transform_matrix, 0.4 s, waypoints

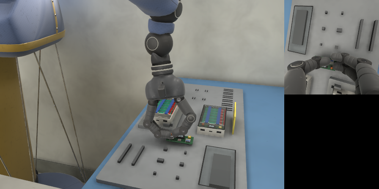R 691 -338 34, 18 -21 -96, -98 1 -19, 3, tips 0 -15 159, 15 7 159, -15 14 161. Base. Camera 739 -1048 433, -17 92 -36, 98 18 0
matrix: -0.052 -0.982 0.180 0.691 -0.978 0.014 -0.209 -0.338 0.203 -0.187 -0.961 0.034; gripper: 0.003; thumb: 0.000 -0.015 0.159; index: 0.015 0.007 0.159; middle: -0.015 0.014 0.161
base: 0.000 0.000 0.000

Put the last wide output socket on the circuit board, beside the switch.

matrix: -0.052 -0.983 0.175 0.689 -0.978 0.014 -0.209 -0.337 0.203 -0.182 -0.962 0.032; gripper: 0.000; thumb: 0.000 -0.012 0.158; index: 0.015 0.006 0.158; middle: -0.015 0.008 0.158
base: 0.000 0.000 0.001
